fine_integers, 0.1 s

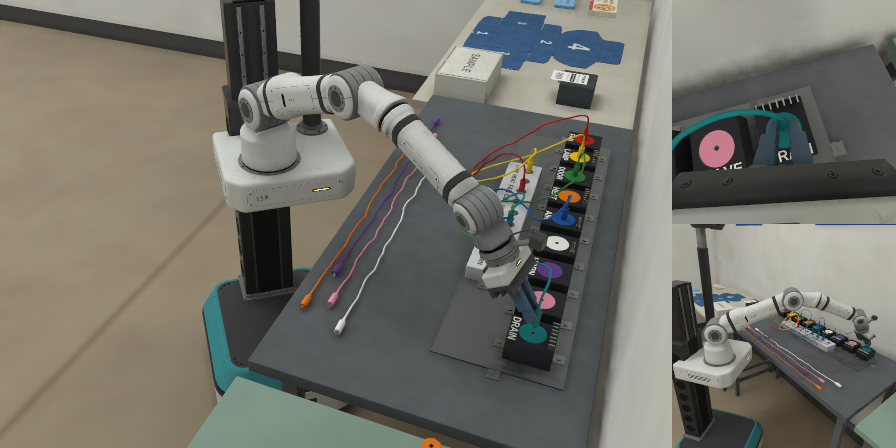R 835 346 102, 44 39 -81, 66 -75 0, 12. Base. Camera 1651 -252 994, -78 21 -59, 26 96 0
83539,34623,10245,-26186,-9803,-8478,1206,0,0,0

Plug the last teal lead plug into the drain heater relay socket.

83621,34704,10133,-26184,-9818,-8492,8,-3,2,-2
